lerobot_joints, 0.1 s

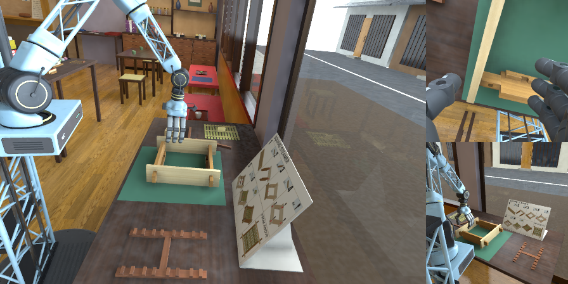R joints -45 37 -29 116 33 40 80, 575 213 123, -10 2 -99, 4 -100 -2, 99, tips 0 -63 176, 30 59 178, 0 60 178, -30 59 178. Torso joints 545. Camera 479 -937 663, 23 86 -45, 97 -21 9
{"j1.pos": -44.6, "j2.pos": 37.4, "j3.pos": -29.4, "j4.pos": 116.3, "j5.pos": 32.7, "j6.pos": 40.1, "j7.pos": 80.2, "grip.pos": 65, "thumb_x.pos": 0.0, "thumb_y.pos": -62.5, "thumb_z.pos": 175.9, "index_x.pos": 30.3, "index_y.pos": 59.1, "index_z.pos": 177.9, "middle_x.pos": 0.0, "middle_y.pos": 59.7, "middle_z.pos": 178.1, "ring_x.pos": -30.3, "ring_y.pos": 59.4, "ring_z.pos": 178.2, "t1.pos": 545.0}

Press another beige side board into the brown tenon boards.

{"j1.pos": -43.4, "j2.pos": 37.5, "j3.pos": -28.2, "j4.pos": 116.7, "j5.pos": 33.3, "j6.pos": 40.0, "j7.pos": 78.2, "grip.pos": 65, "thumb_x.pos": 0.0, "thumb_y.pos": -63.1, "thumb_z.pos": 175.8, "index_x.pos": 30.3, "index_y.pos": 59.5, "index_z.pos": 177.9, "middle_x.pos": 0.0, "middle_y.pos": 60.1, "middle_z.pos": 178.0, "ring_x.pos": -30.3, "ring_y.pos": 59.5, "ring_z.pos": 178.1, "t1.pos": 545.0}
